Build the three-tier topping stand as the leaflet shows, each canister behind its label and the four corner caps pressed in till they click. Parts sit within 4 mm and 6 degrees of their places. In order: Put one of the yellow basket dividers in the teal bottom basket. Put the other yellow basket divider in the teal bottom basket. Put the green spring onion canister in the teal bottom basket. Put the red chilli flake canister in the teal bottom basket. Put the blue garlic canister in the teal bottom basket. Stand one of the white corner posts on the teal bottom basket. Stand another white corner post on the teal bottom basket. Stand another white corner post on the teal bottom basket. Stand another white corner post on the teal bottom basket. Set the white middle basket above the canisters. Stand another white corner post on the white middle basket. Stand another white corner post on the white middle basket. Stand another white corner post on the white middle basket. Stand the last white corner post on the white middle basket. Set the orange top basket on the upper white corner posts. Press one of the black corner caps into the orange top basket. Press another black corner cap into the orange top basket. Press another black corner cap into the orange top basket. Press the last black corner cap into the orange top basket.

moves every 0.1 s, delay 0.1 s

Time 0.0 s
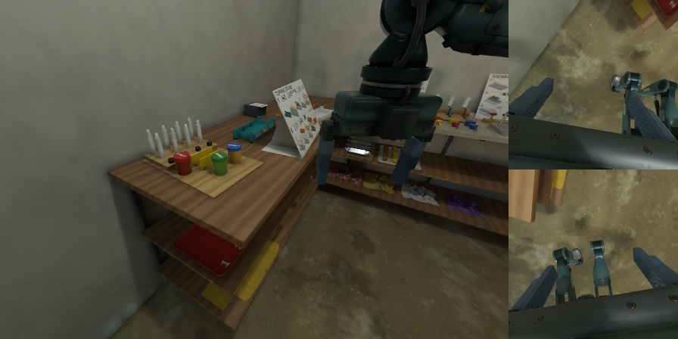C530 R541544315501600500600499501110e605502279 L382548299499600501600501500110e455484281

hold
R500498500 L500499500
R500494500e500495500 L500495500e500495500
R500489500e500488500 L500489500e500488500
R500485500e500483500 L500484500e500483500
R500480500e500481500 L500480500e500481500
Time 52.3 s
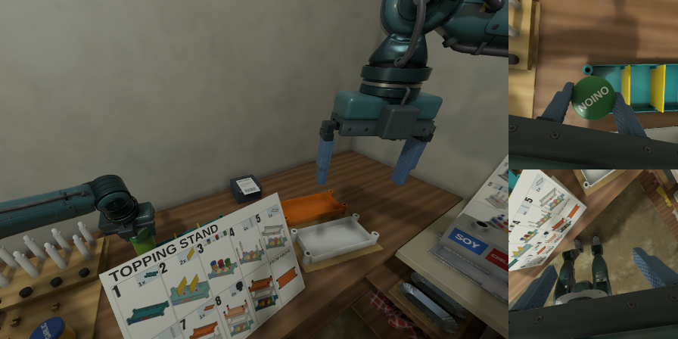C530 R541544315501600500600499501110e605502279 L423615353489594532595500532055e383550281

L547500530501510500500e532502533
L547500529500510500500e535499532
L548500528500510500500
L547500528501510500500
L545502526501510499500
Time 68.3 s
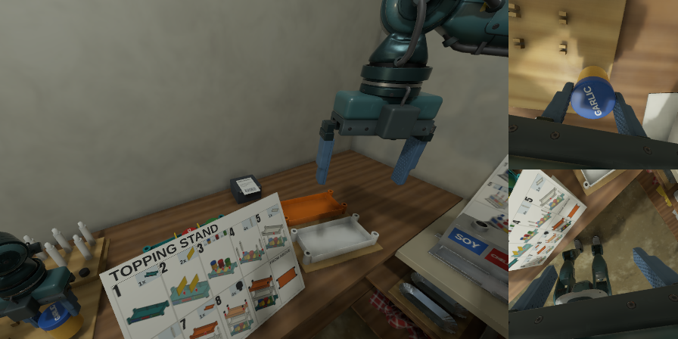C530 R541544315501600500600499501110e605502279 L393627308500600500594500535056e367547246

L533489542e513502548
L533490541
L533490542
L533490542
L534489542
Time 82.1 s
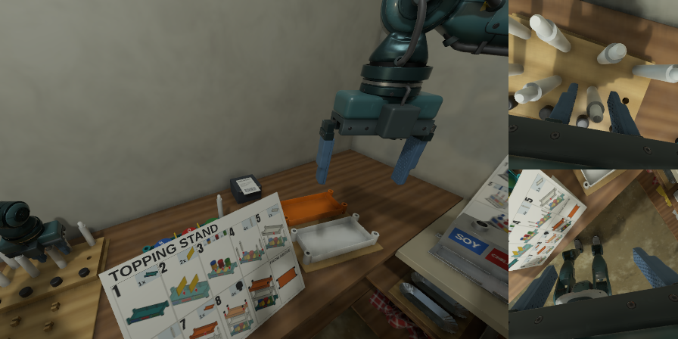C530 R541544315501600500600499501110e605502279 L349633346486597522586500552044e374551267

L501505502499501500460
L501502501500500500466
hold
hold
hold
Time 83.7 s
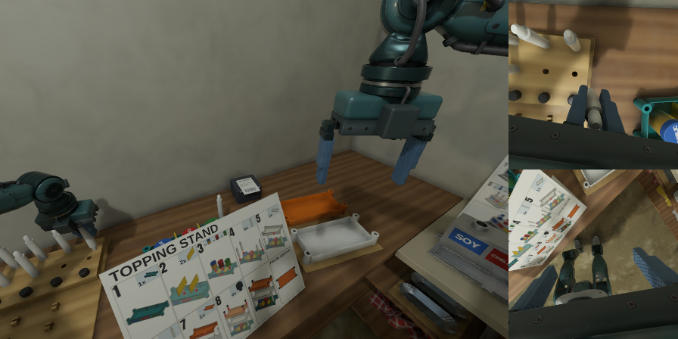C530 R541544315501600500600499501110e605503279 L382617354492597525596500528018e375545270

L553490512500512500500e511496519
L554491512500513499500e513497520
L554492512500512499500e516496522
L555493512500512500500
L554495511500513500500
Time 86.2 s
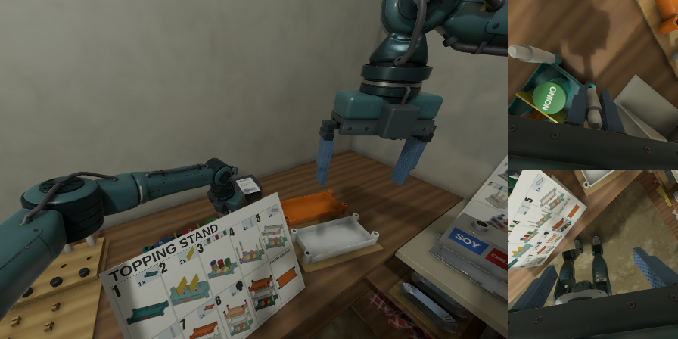C530 R541544315501600500600499501110e605502279 L482623376512597522587500451018e428553308

L501508500
L501511500
L500511500
L499507500
hold
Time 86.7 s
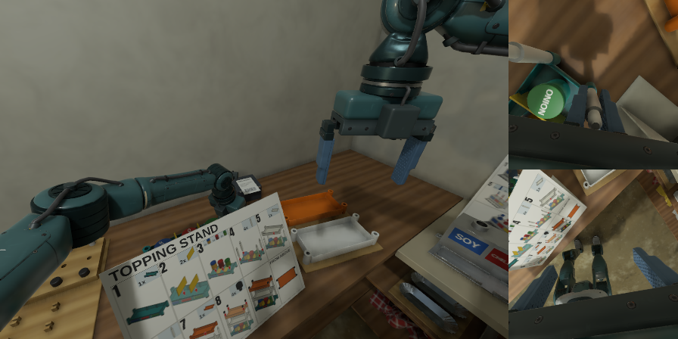C530 R541544315501600500600499501110e605502279 L482627376512597522587500451018e429555308

hold
L500503500500500501500
L500506500500500501511
hold
hold
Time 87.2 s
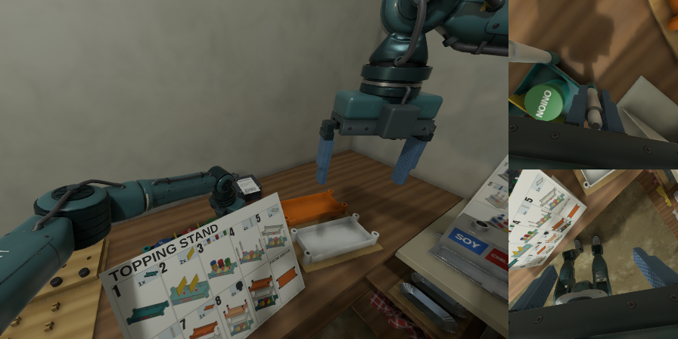C530 R541544315501600500600499501110e605502279 L482630376512597522587501451026e430556308

hold
L500498500500500500515
L498489498
L496477494e487483500
L491465489
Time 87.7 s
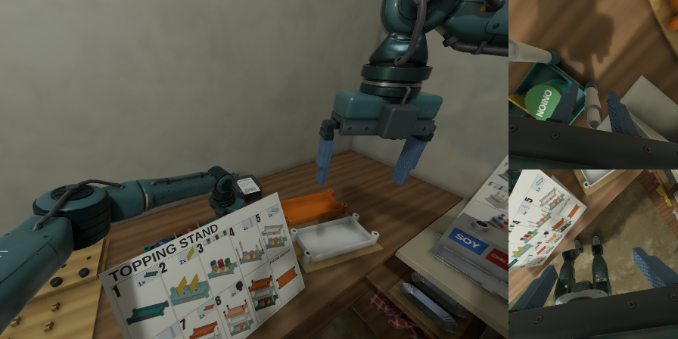C530 R541544315501600500600499501110e605502279 L481626376512597522587501451044e427553307

L486458483
L479460478500498500500
L472466474500496500500
L465475470500492500500e458481481
L461483468501488500500e457483476
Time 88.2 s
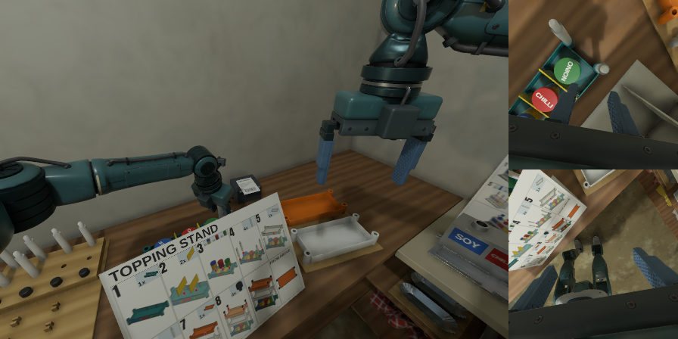C530 R541544315500600500600500501110e605503279 L472608366511597523589501454044e411543303

L459489466501487500500
L459492466501489500500
L458492466501490500500
L457492467501490500500
L456493468501489500500
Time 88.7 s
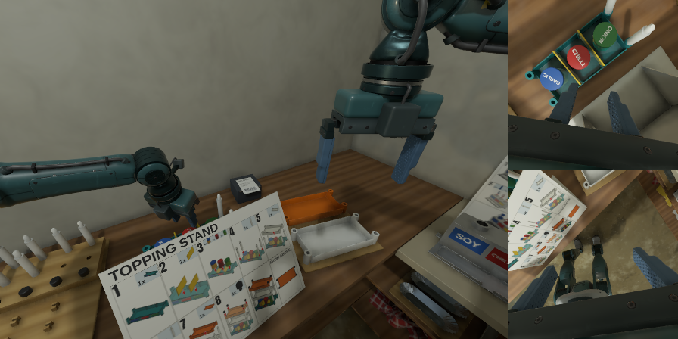C530 R541543315500600500600500501110e605502279 L448600346505596528597502475044e385537282

L455494470501489500500e469498457
L454495474500489500500
L452496477500489500500
L449497480501489500500
L448498483501489500500
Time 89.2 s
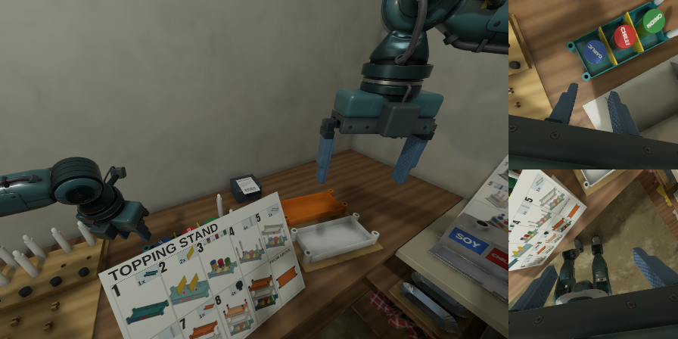C530 R541543315500600500600500501110e605502279 L423597331500595531600502495044e370539258

L448499487501489500500
L447500491501489501500
L446501494501489501500
L446502498501488500500
L446503502502489500500
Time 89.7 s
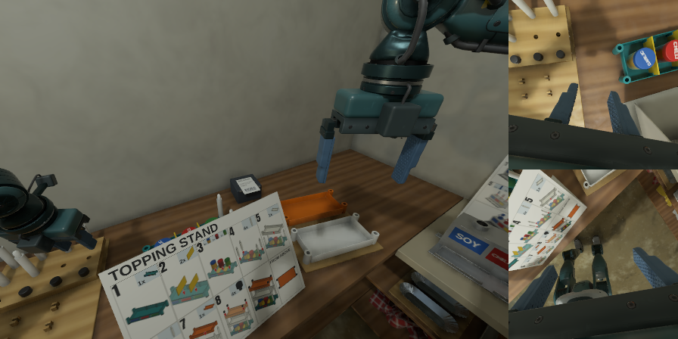C530 R541543315500600500600500501110e605502279 L394597325493594532599502517044e366543238

L446505505502490500500
L447505506501489501500
L447505508501489501500
L447506509501490500500
L448507509502489500500
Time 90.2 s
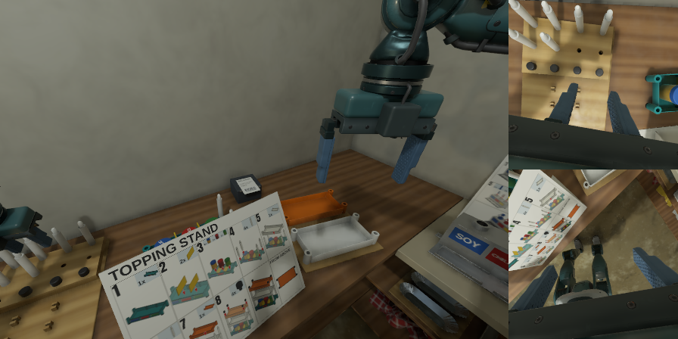C530 R541543315500600500600500501110e605502279 L364599328486594533593501536044e366544236

L452512509502488501500
L457518511502489501500e502497516
L466524511501493500500e502497520
L474528511e502500521
L481533511e503503523
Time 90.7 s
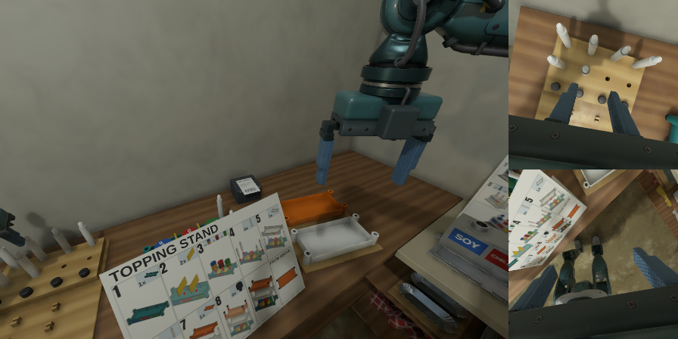C530 R541544315501600500600499501110e605503279 L341610333481593532586500552044e367544245

L487535511e504503524
L492536511
L494536511
L496532508
L497524506
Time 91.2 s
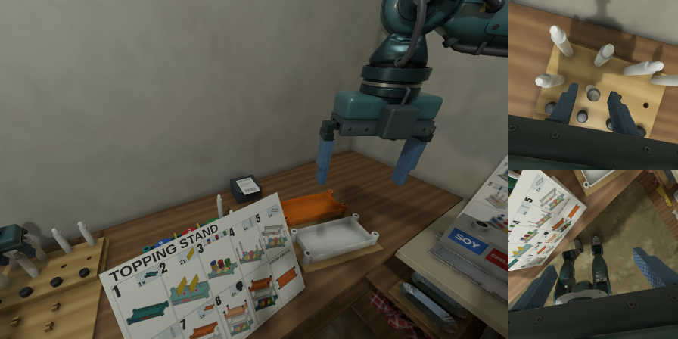C530 R541544315501600500600499501110e605503279 L334628339481593532586500552044e370548258

L498512503
L500504501
hold
hold
L500504501500501500488
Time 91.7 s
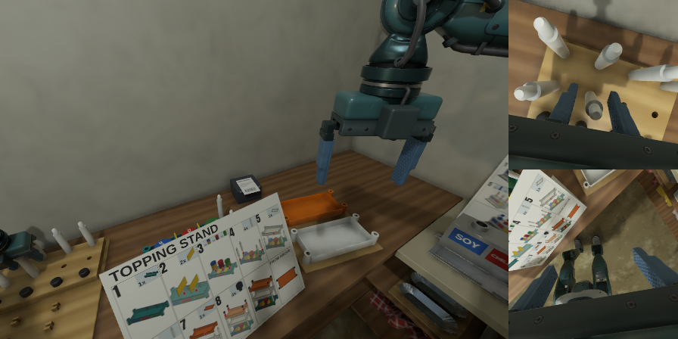C530 R541544315501600500600499501110e605503279 L334633340480593532586500552044e371549260

L499507501500501500460
L500505501500500500462
hold
hold
hold
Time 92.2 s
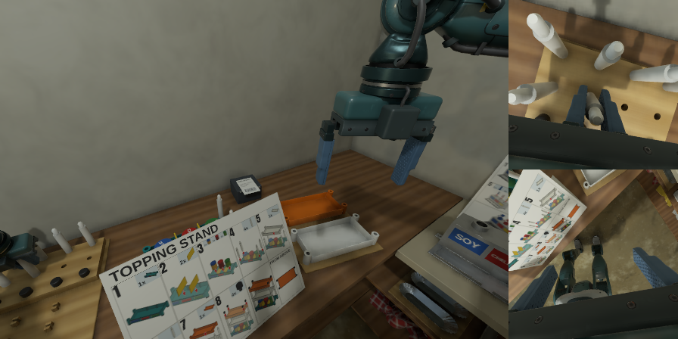C530 R541544315501600500600499501110e605503279 L334635340481593532586500551018e372550261

hold
L500498500
L500488500
L502478501
L516474504
L532476508
